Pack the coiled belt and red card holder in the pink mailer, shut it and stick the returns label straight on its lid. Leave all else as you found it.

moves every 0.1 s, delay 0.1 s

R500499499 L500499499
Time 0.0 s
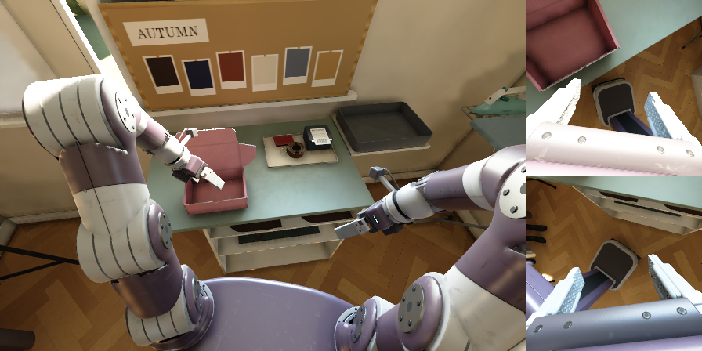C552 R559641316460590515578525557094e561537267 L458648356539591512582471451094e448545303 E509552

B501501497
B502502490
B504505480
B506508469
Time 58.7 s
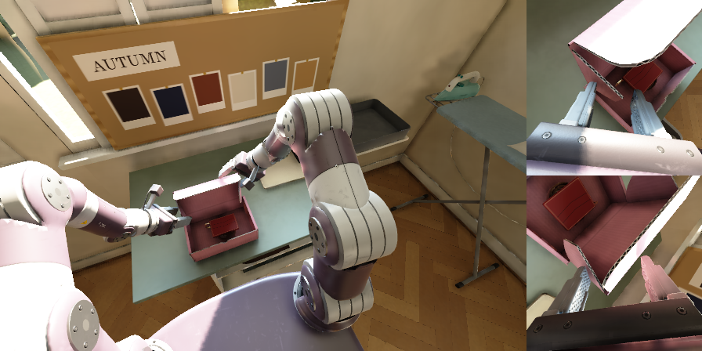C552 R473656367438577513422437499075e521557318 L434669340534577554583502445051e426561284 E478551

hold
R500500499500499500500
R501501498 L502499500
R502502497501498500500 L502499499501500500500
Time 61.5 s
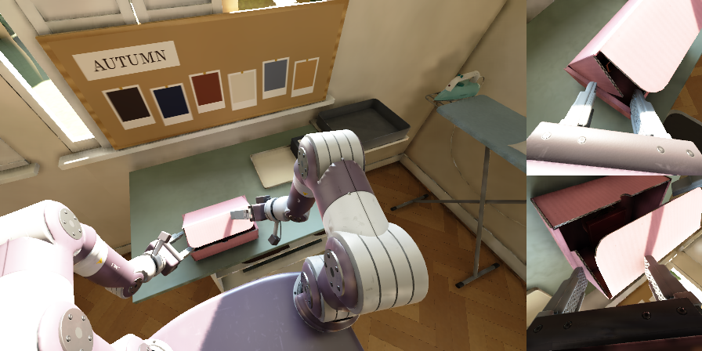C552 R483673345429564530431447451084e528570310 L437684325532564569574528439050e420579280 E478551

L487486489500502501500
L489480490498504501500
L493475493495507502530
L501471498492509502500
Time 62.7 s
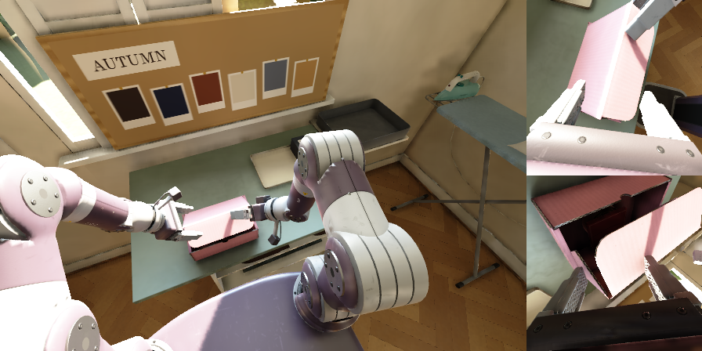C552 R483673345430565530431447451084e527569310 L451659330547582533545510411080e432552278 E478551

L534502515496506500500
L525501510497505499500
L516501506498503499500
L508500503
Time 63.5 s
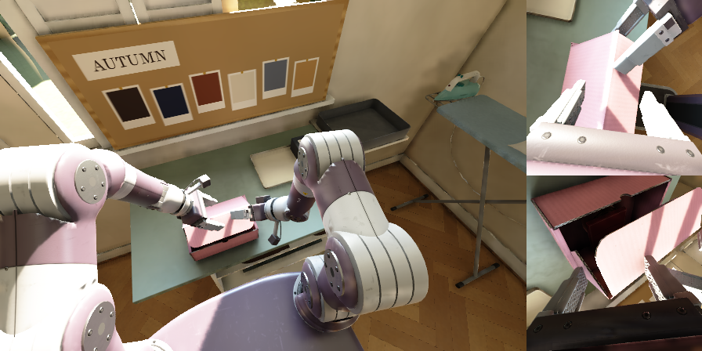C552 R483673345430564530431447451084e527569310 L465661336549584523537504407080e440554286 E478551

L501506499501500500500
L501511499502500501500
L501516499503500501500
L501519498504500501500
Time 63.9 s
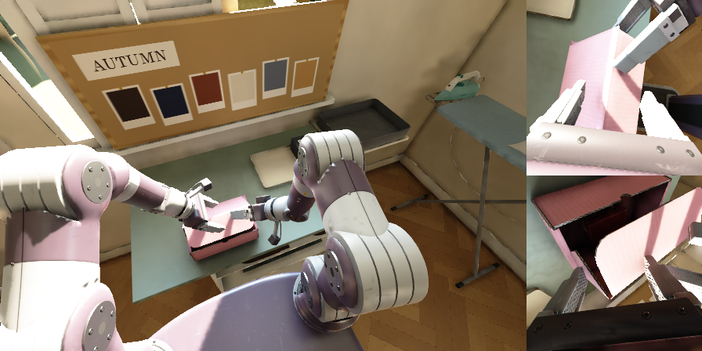C552 R483673345430564530431447451084e527569310 L465665336549584525537506407080e441556287 E478551

L501519498504500501500
R502498501 L501515499504500502500
R503495503 L501510499504500502500
R504491509499499499500 L501506499504500501500
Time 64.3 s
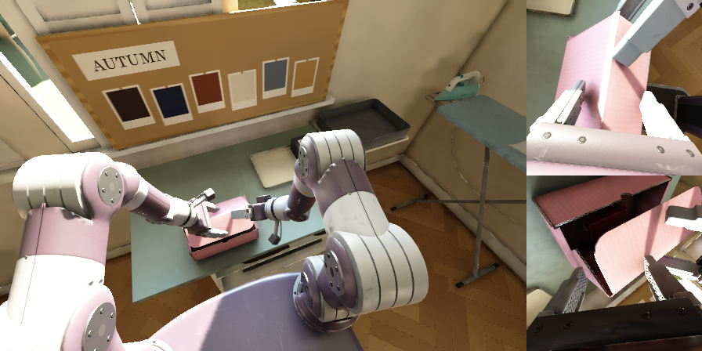C552 R484673346430565530431447451084e528569310 L466672336547583529537512408080e441562290 E478551

R503488516498499498500 L500504499504500501497
R498491525495498496500 L500502499503500502500
R492496534491496493500 L500502499503500502500
R485504542488495491500 L499502499503500501500
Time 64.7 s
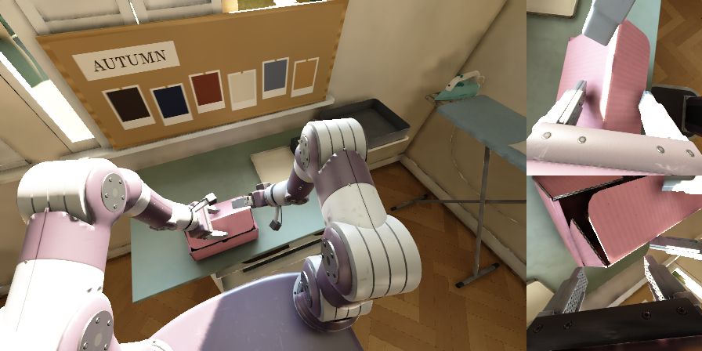C552 R484669353431568526430448452084e528566313 L465674336546582533536517408078e441563289 E478551

R479511545487494490500 L499501500503500501500
R475518542486494489500 L499502500503500501500
R475524536487495489460 L500501500504500501497
R476532525488496489460 L500501499504500501500
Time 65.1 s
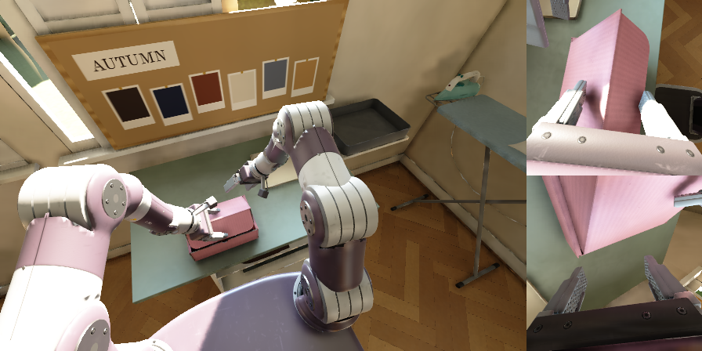C552 R474675373443582502426450456084e519570330 L465675336544581538536523409078e442564287 E478551

R478537513489496490460 L501501498503500502500
R482539502491497492482 L500502499504500502497
R487537494493497494500 L500502500505500502500
R494529490496498497500 L500501501505500502500
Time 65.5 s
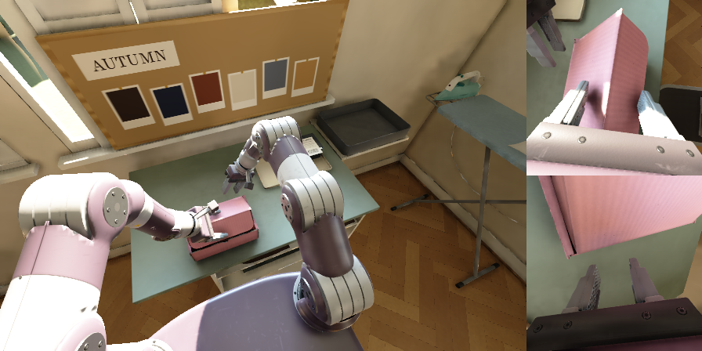C552 R466691379455588486421454459036e509588342 L465675336542580543535529411072e443565284 E478551

R499519489498500499500 L499501502506500502490
R501509491 L499501503506500502500
R501503493500500500500 L499501502506500503490
L498501502506500503500
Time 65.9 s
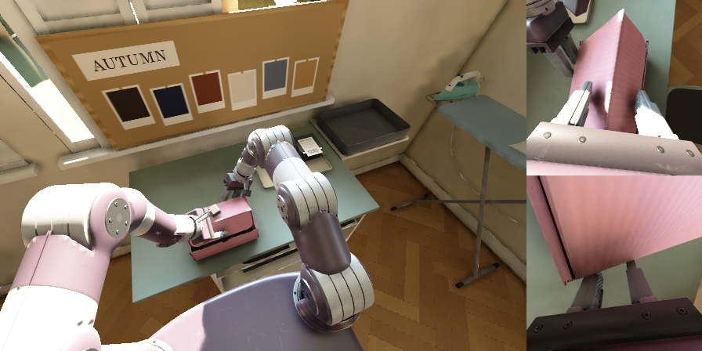C552 R465699375457589483421454460036e506595343 L465676337539577550534538414054e444567282 E478551

L499503501505500502490
L500505499505500502490
L501506497504500502490
L502508496504500501500
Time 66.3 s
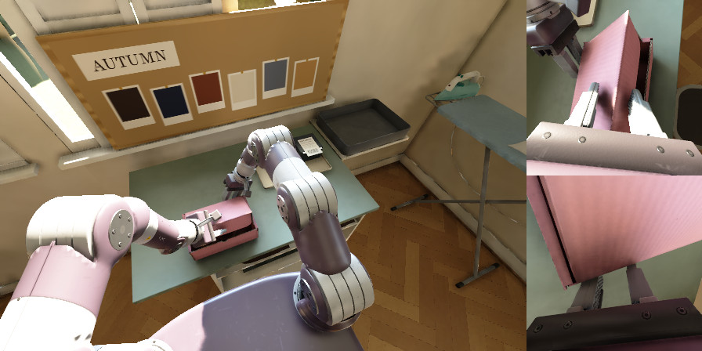C552 R465699375457589483421454460036e506595343 L465677337537574556533546417038e444570279 E478551

L502510495504500501508
L502510494504500502500
L502508495503500502503
L501506496502500501500
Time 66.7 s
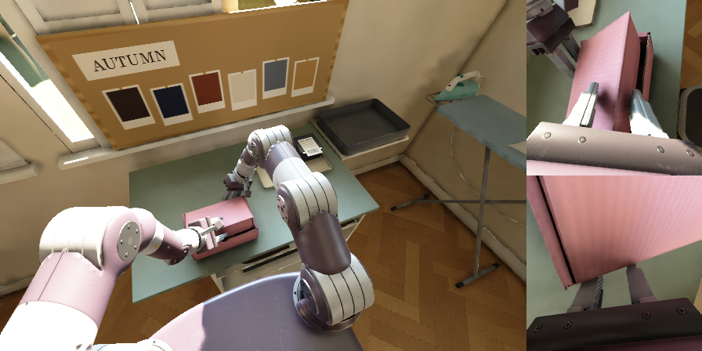C552 R465699375457589483421454460036e506595343 L465682336535572560532552420048e445575277 E478551

L501504497
hold
hold
hold
R501495501 L501500498
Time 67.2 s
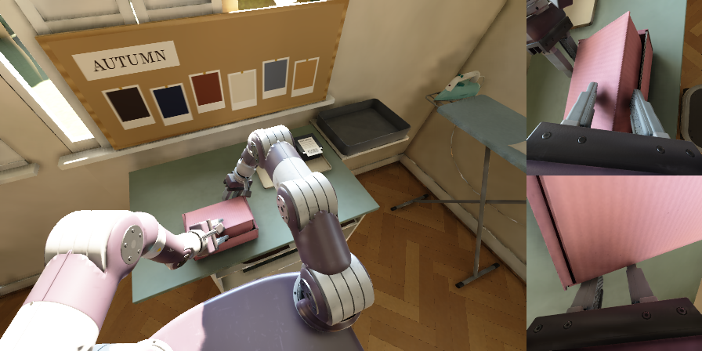C552 R465699375457589483421454460036e506595343 L466683335534571562531553421048e446577277 E478551

R502490503 L501501497
R505483506 L502502496499500499500
R509477508 L502503495498500499511
R516471509 L502504494497500499500
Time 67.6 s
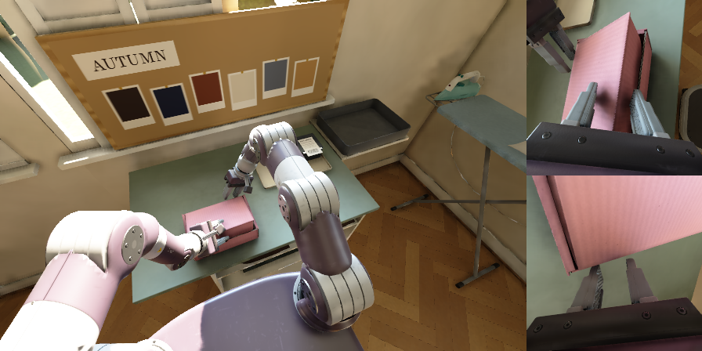C552 R467694377457589483421454460036e508592343 L466684334535571561532552421051e446577277 E478551

R523469508 L503504495497500499512
R530471508501503499500 L503507494497500499500
R535477508501506498500 L502507495497500499500
R538484510501511496500 L502509495495500498500
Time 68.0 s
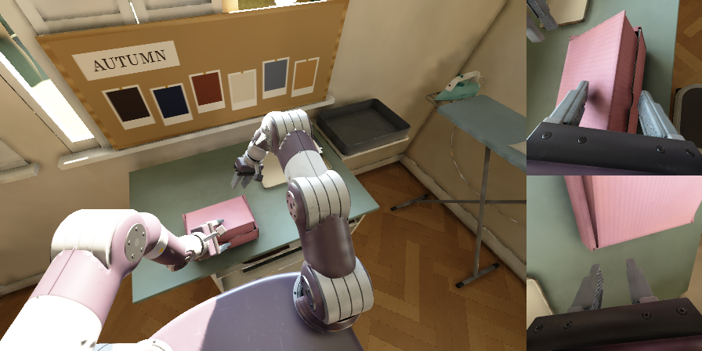C552 R477682381458589485419455462036e514583342 L467686333536573558533549419072e446578278 E478551

R539490514502516495500 L501510496494500498500
R539496516502520495500 L501510497495500498500
R538499517503522495500 L501509497495500498500
R538500519504524495500 L500508498496500499500
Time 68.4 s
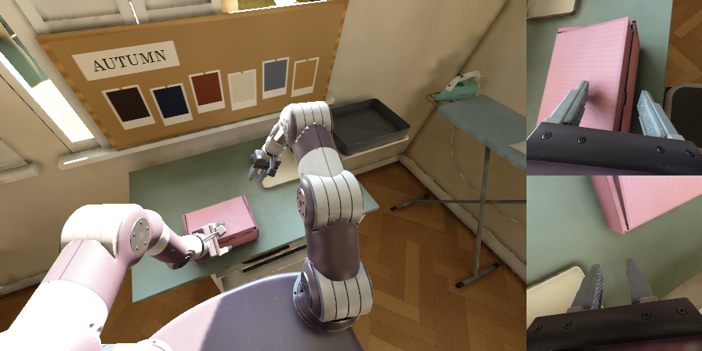C552 R494678388461592498409461483036e523577341 L467690331538576553534542416072e445580282 E478551

R538500519504524496500 L500508498497500499500
R539500519504524497500 L500506499
R538500518504524498500 L500504499
R538499519505524499500 L500503499
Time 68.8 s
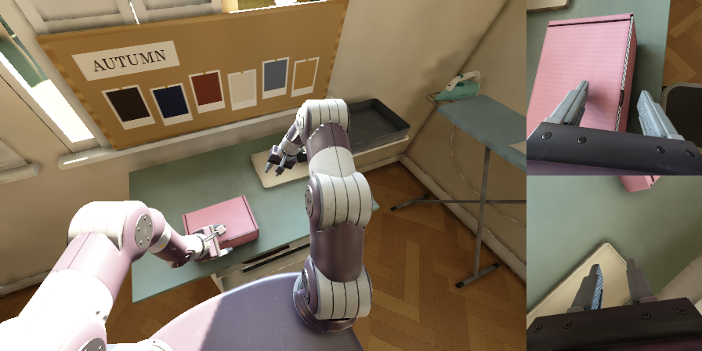C552 R511678397468593516407466514036e531574340 L467693331539577550534538414072e445582284 E478551

R536499518506522500500 L500502499
R523499510504514500500
L500501499
hold
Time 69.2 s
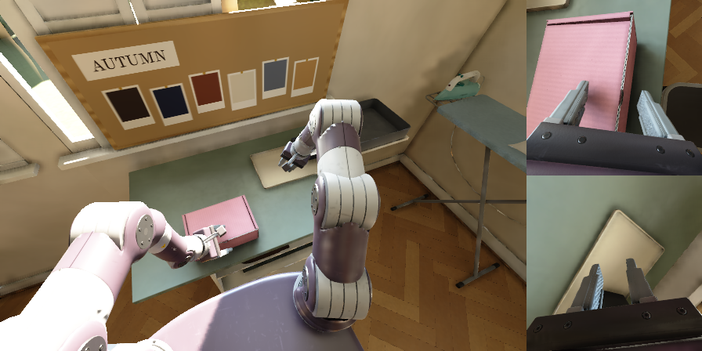C552 R523678403473592529414464535036e536574339 L467694331539577550534538414072e445583285 E478551

hold
hold
hold
R499499500
hold
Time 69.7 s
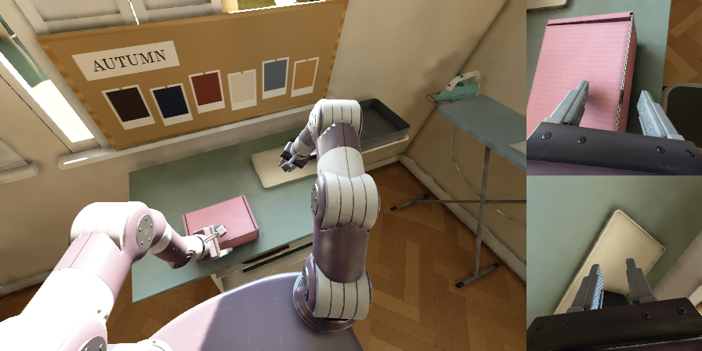C552 R523678403474592529414464535036e536574339 L467694331539577550534539414072e445583285 E478551

R499499499
hold
hold
R516499507503510501500 L500498498498499498500
R532499516506520502500 L499494498497499497500
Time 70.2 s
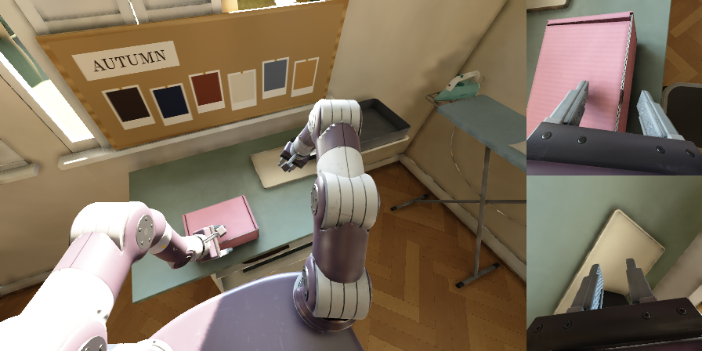C552 R523678403474592530414464537036e536574339 L467694331539577550535538414072e445583285 E478551

R539498518507523503500 L498488497496498495500
R539497518507523504500 L498482496495497493500
R539497519508523505500 L498478495493496492500
R539498518509522505500 L497477495492496491500
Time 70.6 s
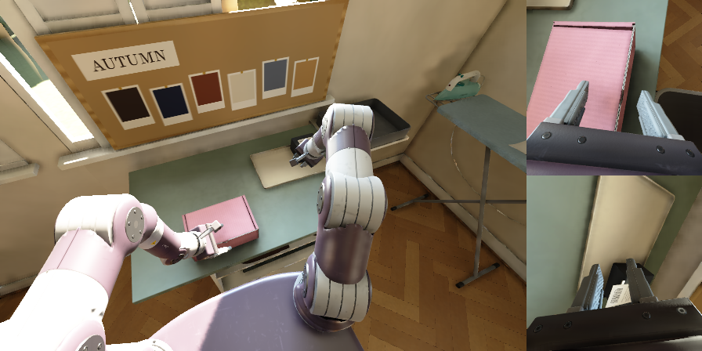C552 R540678412482587547433454559036e543576338 L467688330544577546541529413072e443578285 E478551

R539497518509522506500 L496478495493497491500
R538497518509521507500 L497481495494497493500
R534497517509519507500 L498486496495498495500
R529497514508516506500 L499491498497499496500
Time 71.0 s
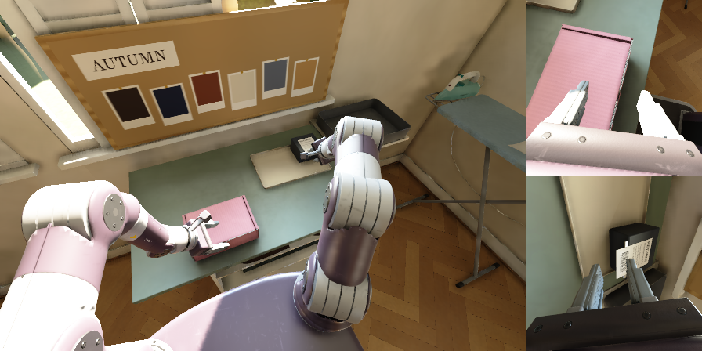C552 R555678419490580560456442569036e549583336 L466680328550576542547516413072e439570284 E478551

R521497509506512504500 L499495499
R513497506504508502500
R506497503503504501500
hold
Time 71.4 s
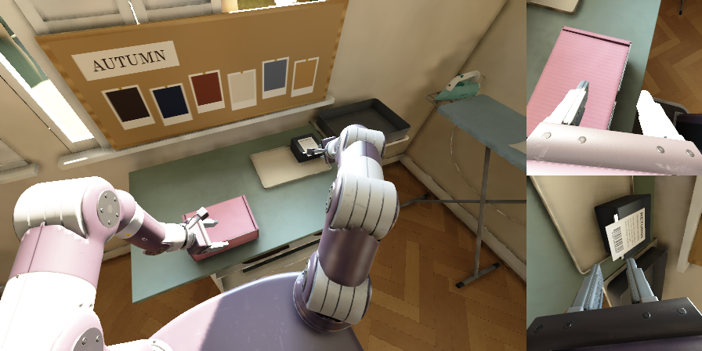C552 R565677424497573568474434570036e552588335 L465678328552576540549512413072e438569284 E478551

hold
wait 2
R499502499
R499505500
R497510501
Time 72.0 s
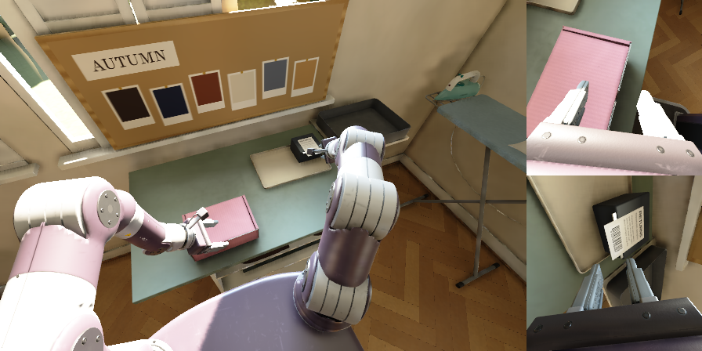C552 R565678424497573568474433570036e552590335 L465678328552576540549512413072e438569284 E478551

R496515501
R496517501
R497516501
R497511501
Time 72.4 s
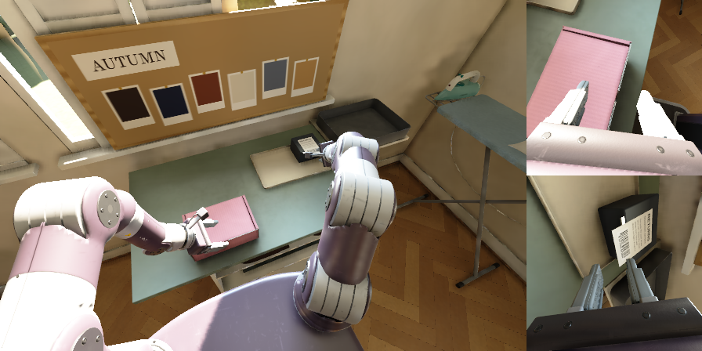C552 R564684425497573568474433570036e552596336 L465678328552576540549512413072e438569284 E478551

R498506500
R499502499
hold
hold
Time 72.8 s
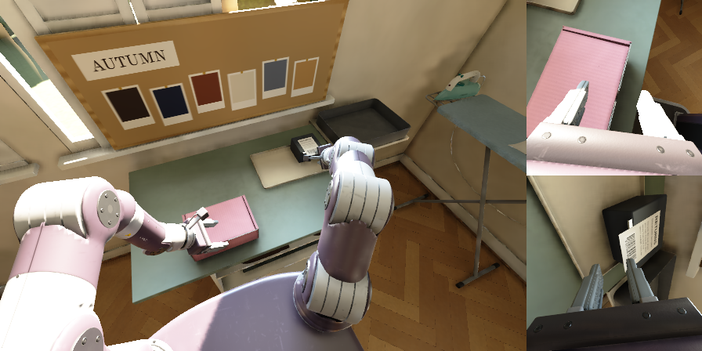C552 R563688426497573568474433570036e551600336 L465678328552576540549512413072e438569284 E478551

hold
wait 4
R499499500
R498501502
R497503505
